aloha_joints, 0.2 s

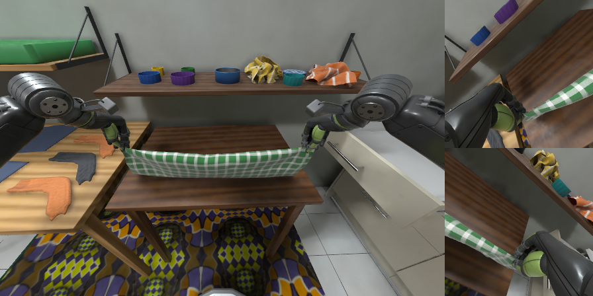R joints 90 63 -65 114 72 -90 48, 481 -274 952, -1 0 -100, 100 -1 -1, 0, tips 16 43 125, 22 56 125, 5 58 125, -13 52 122, -27 54 109. L joints 80 65 -52 109 72 -90 37, 490 320 953, -1 0 -100, -100 1 1, 0, tips 12 -44 122, 21 -51 126, 4 -52 125, -12 -47 122, -27 -49 109. Torso joints 264. Base. Head 0 38. Camera 108 0 1245, 79 0 -62, 0 -100 0
[1.389, 1.136, -0.900, 1.901, 1.252, -1.574, 0.645, 0.00, 0.012, -0.044, 0.122, 0.021, -0.051, 0.126, 0.004, -0.052, 0.125, -0.012, -0.047, 0.122, -0.027, -0.049, 0.109, 1.577, 1.092, -1.134, 1.988, 1.260, -1.566, 0.843, 0.00, 0.016, 0.043, 0.125, 0.022, 0.056, 0.125, 0.005, 0.058, 0.125, -0.013, 0.052, 0.122, -0.027, 0.054, 0.109, 0.264, 0.000, 0.000, 0.000, 0.002, 0.664]

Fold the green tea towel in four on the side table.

[1.462, 1.123, -0.915, 1.882, 1.281, -1.623, 0.649, 0.00, 0.019, -0.070, 0.108, 0.019, -0.033, 0.118, 0.005, -0.044, 0.121, -0.012, -0.048, 0.122, -0.027, -0.050, 0.109, 1.622, 1.064, -1.115, 1.942, 1.294, -1.610, 0.810, 0.00, 0.019, 0.075, 0.107, 0.020, 0.041, 0.118, 0.005, 0.048, 0.121, -0.013, 0.052, 0.122, -0.027, 0.054, 0.109, 0.263, 0.000, 0.000, 0.000, 0.002, 0.662]
